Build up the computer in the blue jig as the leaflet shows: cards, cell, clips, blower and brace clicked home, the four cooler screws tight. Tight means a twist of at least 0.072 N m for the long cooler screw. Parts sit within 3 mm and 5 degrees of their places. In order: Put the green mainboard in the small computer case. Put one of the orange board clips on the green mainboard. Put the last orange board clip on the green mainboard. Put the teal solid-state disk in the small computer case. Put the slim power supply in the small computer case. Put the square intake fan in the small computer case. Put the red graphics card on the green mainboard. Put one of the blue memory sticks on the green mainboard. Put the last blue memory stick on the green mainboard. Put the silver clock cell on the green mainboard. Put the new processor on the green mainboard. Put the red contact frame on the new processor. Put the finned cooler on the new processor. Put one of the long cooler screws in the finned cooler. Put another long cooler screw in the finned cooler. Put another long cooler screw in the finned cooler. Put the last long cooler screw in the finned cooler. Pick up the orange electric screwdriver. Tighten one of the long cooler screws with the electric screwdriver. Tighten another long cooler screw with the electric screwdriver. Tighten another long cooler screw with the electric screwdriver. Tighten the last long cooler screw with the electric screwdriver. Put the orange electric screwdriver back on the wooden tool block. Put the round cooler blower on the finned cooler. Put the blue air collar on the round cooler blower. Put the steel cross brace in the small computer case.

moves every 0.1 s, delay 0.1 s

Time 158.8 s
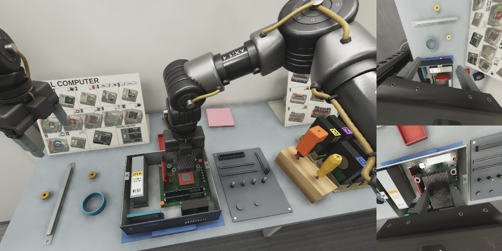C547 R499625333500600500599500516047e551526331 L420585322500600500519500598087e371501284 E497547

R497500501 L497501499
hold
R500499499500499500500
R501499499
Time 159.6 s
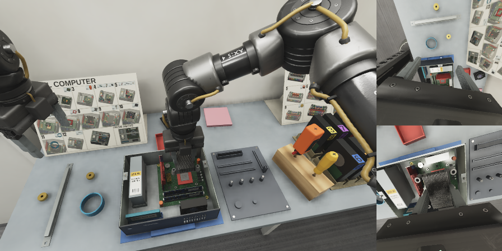C547 R499626333500600500599500517047e552526329 L419585322500600500519500598087e373501284 E497547

R500509500
R501521499
R501533500
R500539500
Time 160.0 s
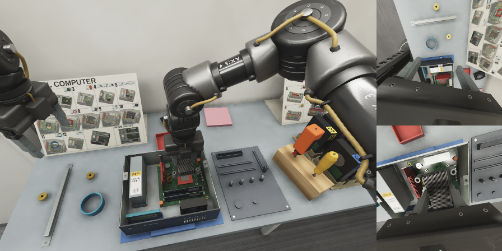C547 R499634333500600500599500517047e551533331 L419585322500600500519500598087e372501284 E497547

R500538500
R500527500
R500514499
R500504499
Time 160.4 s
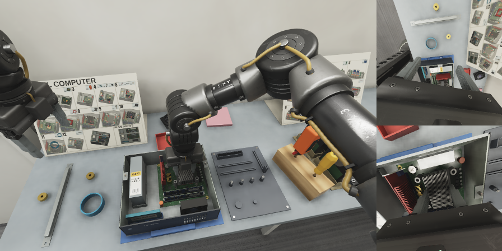C547 R499646333500600500599500517047e549542331 L419585322500600500519500598087e373501284 E497547

hold
hold
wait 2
R501501499
R501504499
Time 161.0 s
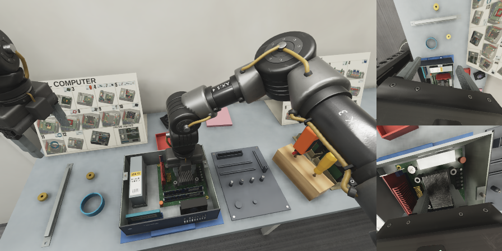C547 R499647333500600500599500517047e549543331 L419585322500600500519500598087e373501284 E497547

R501507499
R500508499
R500507499
R500505500501500500500
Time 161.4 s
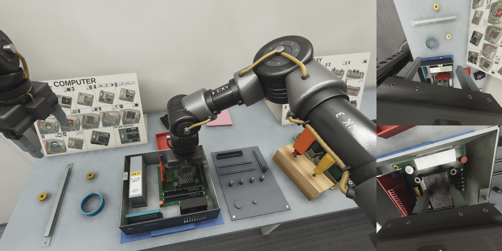C547 R499650332500600500599500517047e549546331 L419585322500600500519500598087e373501284 E497547

hold
hold
hold
hold
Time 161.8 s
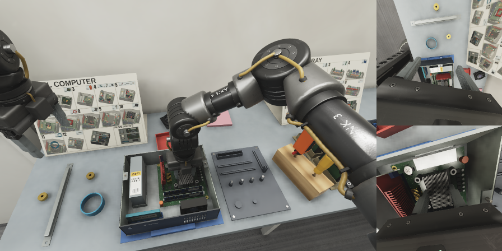C547 R499651332500600501599500517047e549546332 L419585322500600500519500598087e373501284 E497547

R500501500500500500510
R500501500500500500508
hold
hold
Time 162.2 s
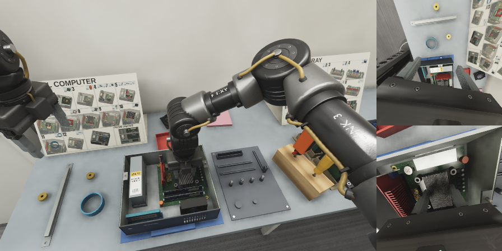C547 R499651332500600500599500517055e549546332 L419585322500600500519500598087e373501284 E497547

R500498500
R500495499
R501485499
R501472500500501500500e504475499
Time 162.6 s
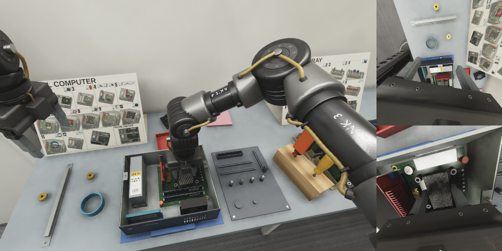C547 R499650332500600500599500517055e549544331 L419585322500600500519500598087e373501284 E497547

R504462500500505500465
R510456498500513500500
R519458497500523500500
R528466496500533500500
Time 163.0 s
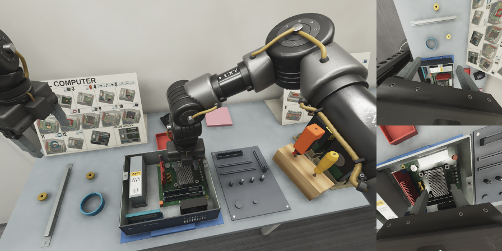C547 R502633332500600501600500503042e556531331 L420585322500600500519500598087e373501284 E497547

R533476496499540500500
R535485496499544500500e537491499
R536495495499545500500
R536503494500545500500
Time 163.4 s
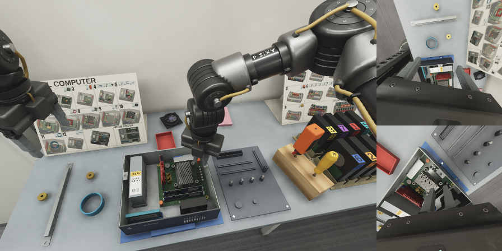C547 R514624330500600500589500454020e568528331 L419585322500600500519500598087e372501284 E497547

R536512495500545500500
R537520495500546500500
R536527495499544500500e532522498
R534532495499542500500e530524497
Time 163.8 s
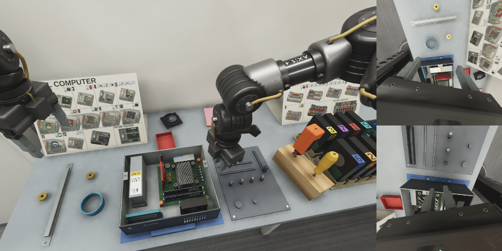C547 R529629328500600501541501409020e584533330 L419585322500600500519500598087e373501284 E497547

R527533496500534500500
R517533497500522500500
R508526499500511499500
R503516500
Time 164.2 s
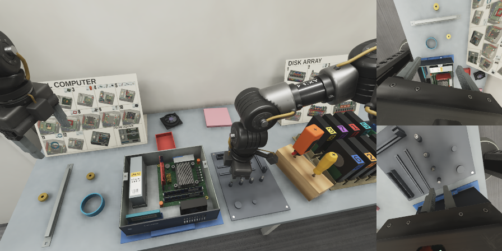C547 R540643326500600500493500400020e594545329 L419586322500600500519500598087e372501284 E497547

R500508500
hold
hold
hold
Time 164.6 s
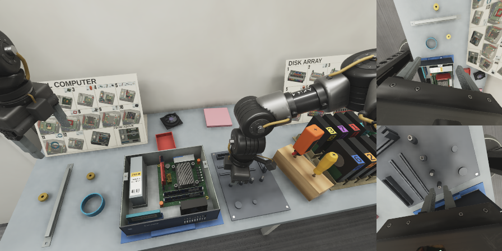C547 R541648326500600500490500401020e594549329 L419586322500600500519500598087e373501284 E497547

R500502500
R500505500
R499510499500500501500
R499513499
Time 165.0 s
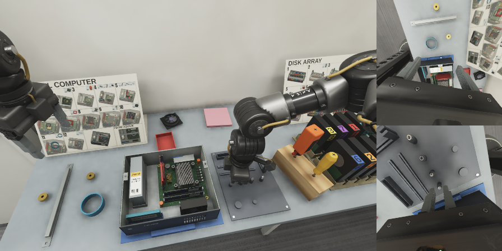C547 R541650326500600500490500400020e594551329 L419586322500600500519500598087e373501284 E497547

R500511500
R500507500
hold
hold
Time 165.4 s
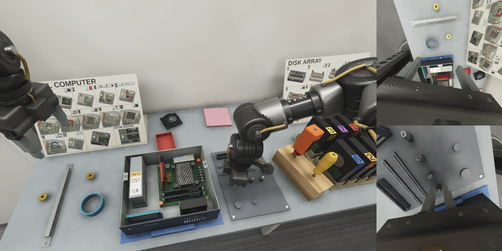C547 R541654326500600500490500400020e594554329 L419586322500600500519500598087e372501284 E497547

R500499500500500500486
hold
hold
hold
R500500500
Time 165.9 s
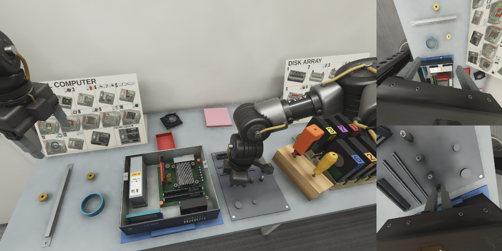C547 R541653326500600500490500400008e594553329 L419586322500600500519500598087e372501284 E497547

hold
R500500500500500500497
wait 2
R500496500
R500491500
R499478500
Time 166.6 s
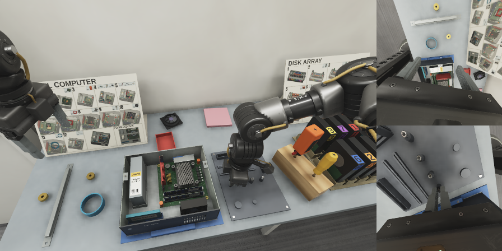C547 R541652326500600500490500400007e594552329 L419586322500600500519500598087e372501284 E497547

R497466499e499470500
R490457499500499500500e491464500
R480453498500497500500
R468458497500495500500
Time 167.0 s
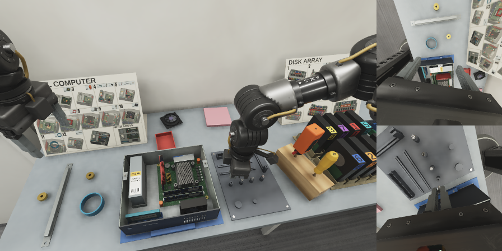C547 R536633326499600500492500400007e591537329 L419584322500600500519500598087e372501284 E497547

R458468496500494499500
R450480496500492499500
R446489496500492500500
R446501495500492500500e446500503
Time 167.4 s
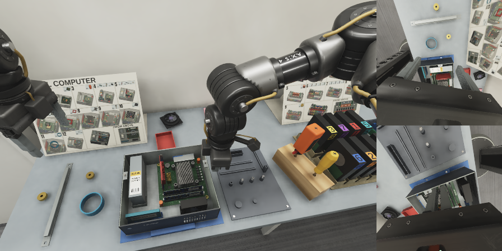C547 R517624324500600500503500400007e572530331 L419584322500600500519500598087e373501284 E497547

R448511495500492500500e446507501
R451520495500492501500e450515499
R457525496500493501500
R470528498
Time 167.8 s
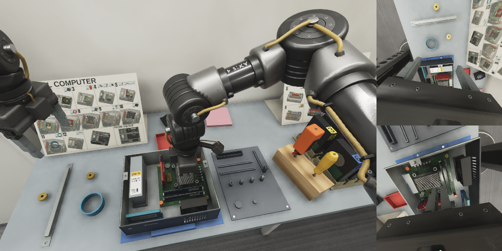C547 R498630322500600500513500401007e555534331 L419585322500600500519500598087e373501284 E497547

R483528499500498500500
R494522499
R499512500
R501505500
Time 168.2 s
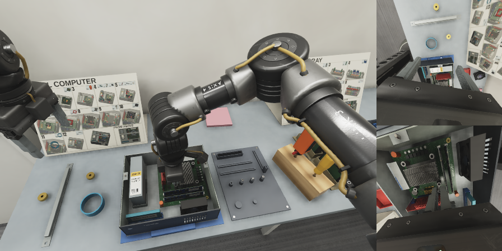C547 R491640322500600500516500401007e544543330 L419585322500600500519500598087e373501284 E497547

hold
hold
hold
hold
R500502501499500500500
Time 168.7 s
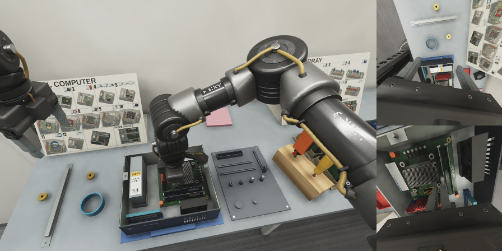C547 R491641322500600500516500401007e545544330 L419585322500600500519500598087e373501284 E497547

R500504501498499500500
R500507500498499500500
R500508500498500500500
R500507500
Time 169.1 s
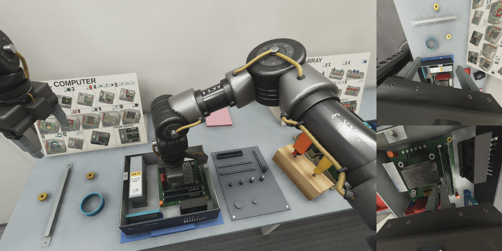C547 R491644322500600497517497401007e545546331 L419585322500600500519500598087e373501284 E497547

R500506500
hold
hold
hold
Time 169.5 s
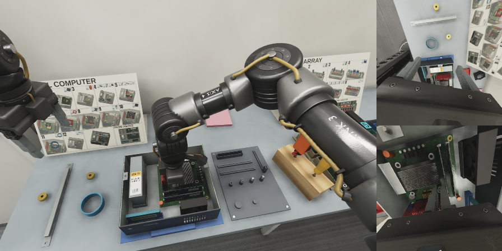C547 R491645322500600497516497401007e544548331 L419585322500600500519500598087e373501284 E497547

R500503500
R500506500
R500507500
R500507500
hold
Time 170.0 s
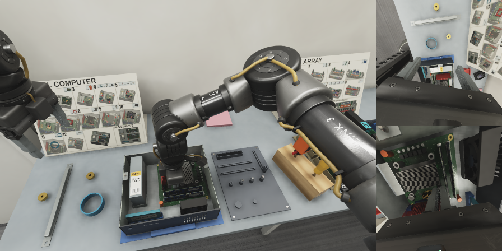C547 R491647322500600497516497401007e544549331 L419585322500600500519500598087e373501284 E497547

R501501500500500500504
hold
hold
hold
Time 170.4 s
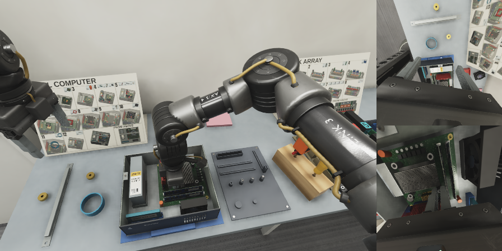C547 R491648322500600496517496401008e544550331 L419585322500600500519500598087e373501284 E497547

hold
R500501501501500500510
R500501501501500500507
R500500499500500500500
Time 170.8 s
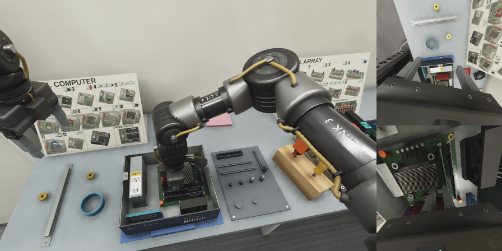C547 R491649322500600497516497401018e544550331 L419585322500600500519500598087e373501284 E497547

hold
R500498500
R500495500
R501488500
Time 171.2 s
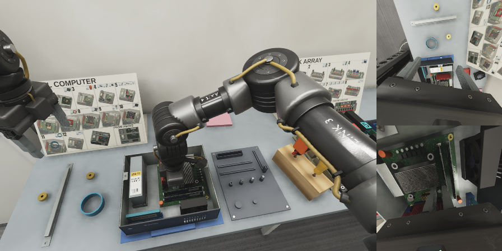C547 R491648322500600497516497401015e544549331 L419585322500600500519500598087e373501284 E497547

R503478500
R511471501500500500505e513475502
R523469502e525471503
R535471503
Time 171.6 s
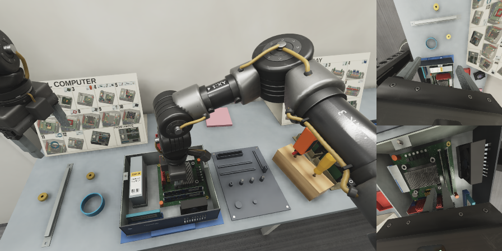C547 R496637323500600498516498401016e550540331 L420585322500600500519500598087e373501284 E497547

R543476504500500500500
R548482506501500500500
R551489506
R551496505
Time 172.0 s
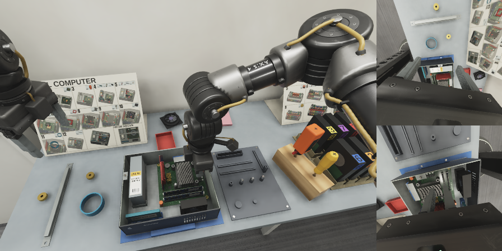C547 R513629324500600499516499401020e565534332 L419585322500600500519500598087e372501284 E497547

R551504505500500500500e551500495
R550511505501500500500e547503493
R550517505
R546522505
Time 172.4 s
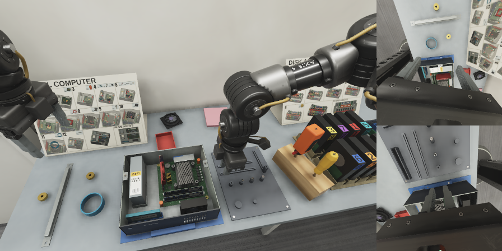C547 R537632327500600499516500401020e591535329 L419585322500600500519500598087e373501284 E497547

R541525504
R531526503501500500500
R519526502
R509522501
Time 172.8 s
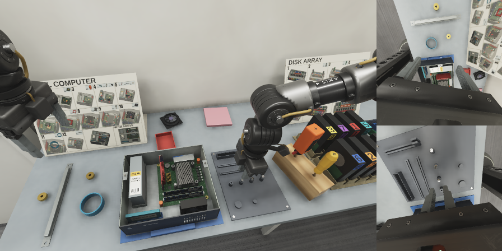C547 R550643328499600500517500401020e603544325 L419585322500600500519500598087e372501284 E497547

R502514501
R500507500
hold
hold
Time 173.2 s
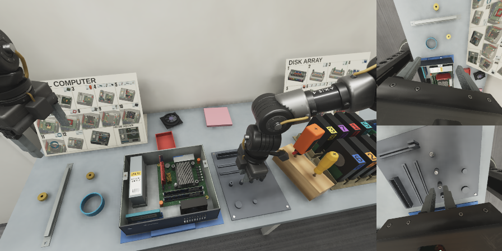C547 R551647328500600500516500401020e604547325 L419585322500600500519500598087e373501284 E497547

R500500500
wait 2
R500502499
R499505499
R499509499
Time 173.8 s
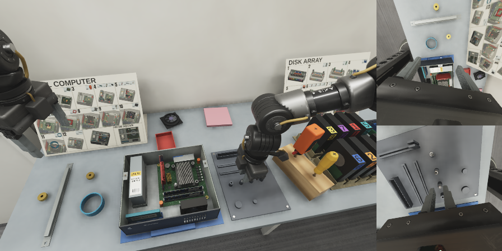C547 R551648328500600500516500401020e603548325 L419585322500600500519500598087e373501284 E497547

R499512499
R500511500
R500507500
Re497498501
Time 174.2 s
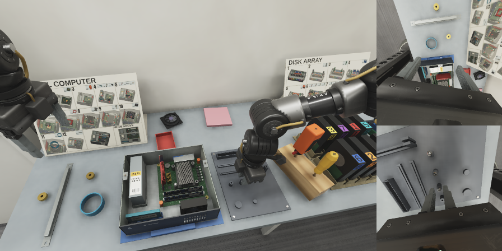C547 R551652328500600500517500401020e603551326 L419585322500600500519500598087e373501284 E497547

hold
hold
hold
R500500500500500500487
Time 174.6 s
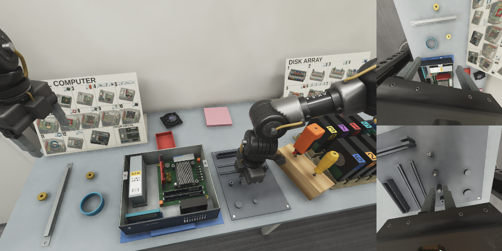C547 R551652328500600500516500401020e602550326 L419584322500600500519500598087e373501284 E497547

hold
hold
R500500499500500500497
hold
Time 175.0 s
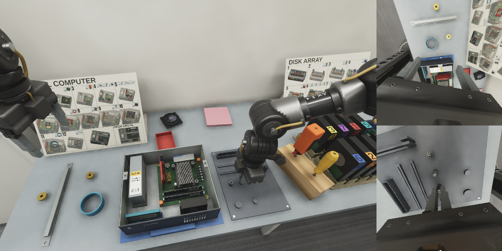C547 R551652328500600500516500401008e602550326 L419584322500600500519500598087e373501284 E497547

hold
R500497500
R500491500
R498480501
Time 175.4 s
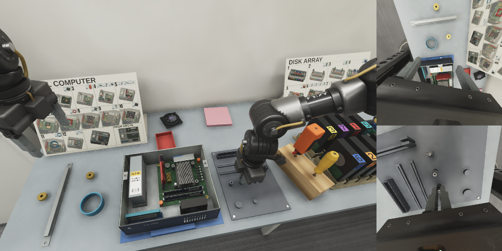C547 R551651328500600500516500401008e602549326 L419584322500600500519500598087e373501284 E497547

R495470502
R485462505
R474459508
R466459511
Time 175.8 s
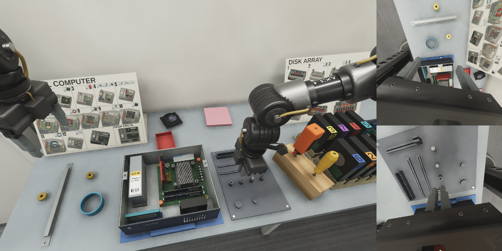C547 R545636330499600501516501401008e598538327 L419584322500600500519500598087e372501284 E497547

R462462513
R458469515e460475506
R454477516
R452490517
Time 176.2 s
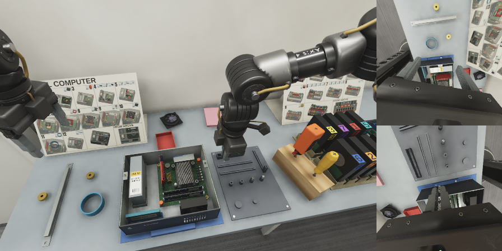C547 R530624335500600500516500401008e587530329 L419585322500600500519500598087e373501284 E497547

R451503517
R456519515
R465531512
R479538507
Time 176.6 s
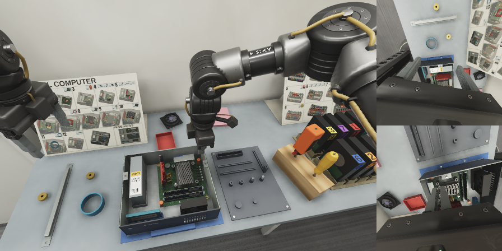C547 R509629342500600500516500401008e564535332 L420585322500600500519500598087e373501284 E497547

R492537503e485525502
R499527501
R500515500
R501506500
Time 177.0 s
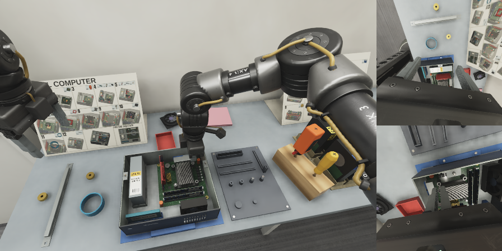C547 R506640343500600500516500401008e559542332 L419585322500600500519500598087e373501284 E497547

hold
hold
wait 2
R500502500
R500504501501500500500
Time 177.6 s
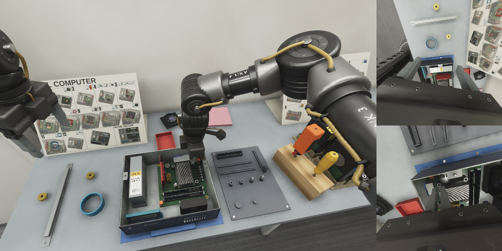C547 R506641343500600500516500401008e559543333 L419585322500600500519500598087e373501284 E497547

R500506500
R500508500
R500507500
R500505500
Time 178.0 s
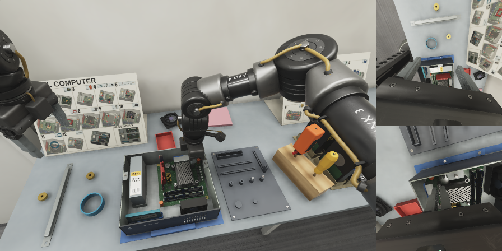C547 R506644344500600501516501401008e559545333 L419585322500600500519500598087e373501284 E497547

hold
R500501500
hold
hold
